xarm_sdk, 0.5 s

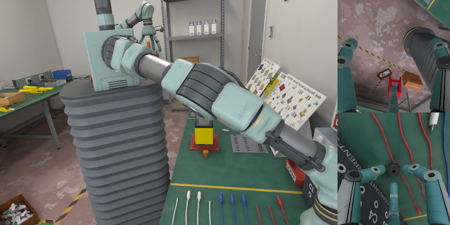R 325 -729 37, -1 0 -100, -10 99 0, 39, tips 0 -28 147, 24 14 146, -24 14 147. L 304 449 433, 0 0 -100, 50 -87 0, 142, tips 0 82 147, 71 -41 147, -71 -41 147. Base. Camera -35 -911 532, 28 89 -37, 94 -33 -8
right.set_servo_cartesian([325.5, -728.8, 36.9, 179.7, -0.3, -174.1])
right.set_gripper_position(235)
right.move_thumb(0.0, -27.7, 146.7)
right.move_index(23.8, 13.9, 146.4)
right.move_middle(-23.8, 14.1, 146.5)
left.set_servo_cartesian([303.8, 448.8, 433.1, 180.0, -0.2, 30.0])
left.set_gripper_position(850)
left.move_thumb(0.0, 82.0, 146.6)
left.move_index(71.1, -41.0, 146.5)
left.move_middle(-71.1, -41.0, 146.5)
base.move(0.0, 0.0, 0.0)

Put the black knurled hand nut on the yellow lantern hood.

right.set_servo_cartesian([325.4, -729.4, 16.2, 179.8, -0.2, -174.2])
right.set_gripper_position(229)
right.move_thumb(0.0, -25.8, 146.7)
right.move_index(22.4, 13.0, 146.5)
right.move_middle(-22.2, 13.1, 146.5)
left.set_servo_cartesian([304.0, 448.7, 433.1, 179.9, -0.2, 30.0])
base.move(0.1, 0.1, 0.0)
